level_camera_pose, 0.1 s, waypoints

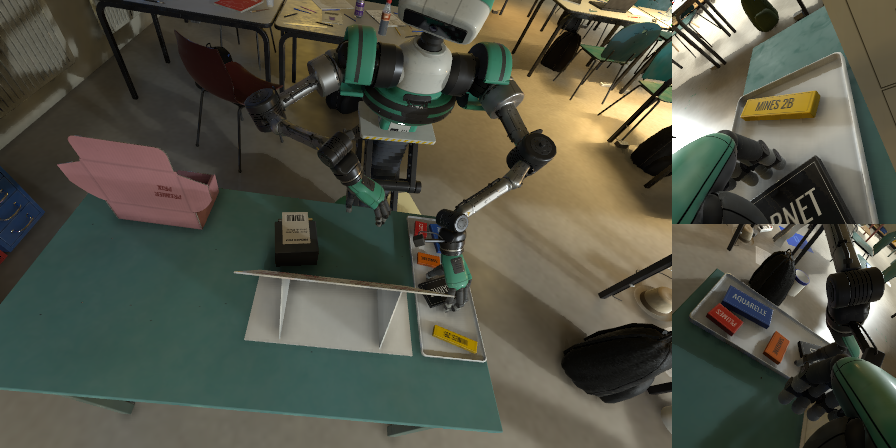R 157 616 536, 0 100 0, 98 0 -18, 67, tips 15 6 124, 21 88 126, 4 88 126, -13 88 122, -27 90 109. L 394 759 383, 0 100 0, -34 0 94, 92, tips 15 7 125, 21 -100 126, 3 -100 125, -13 -101 122, -28 -99 105. Base. Camera 1557, 10 78 62, 99 -13 0
R539654384500600500598500482067t500500500i500500500m500500500r500500500l500500500 L599690346500600500466500594092t500500500i500500500m500500500r500500500l500500500 B500500500

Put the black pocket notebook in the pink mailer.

R539654384500600499598500482067l500499500 L599690346500600500465500594072t500489500i500511500m501512500r500512500l500512504
